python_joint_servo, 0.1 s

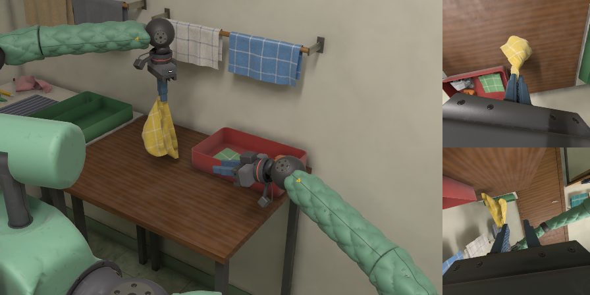R joints 85 59 -80 123 -37 33 -54, 640 -52 186, 0 97 -24, -100 0 0, 30. L joints 127 46 -111 97 -67 93 24, 779 267 264, 3 2 -100, 40 91 3, 2. Torso joints 456. Camera -357 -710 903, 73 48 -48, 56 -83 2
right.servo_j([1.487, 1.022, -1.395, 2.146, -0.653, 0.572, -0.935])
right.gripper.move(0.030)
left.servo_j([2.212, 0.799, -1.942, 1.697, -1.172, 1.617, 0.411])
left.gripper.move(0.002)
torso.move(0.456)

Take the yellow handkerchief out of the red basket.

left.servo_j([2.206, 0.801, -1.939, 1.694, -1.177, 1.617, 0.376])
left.gripper.move(0.003)
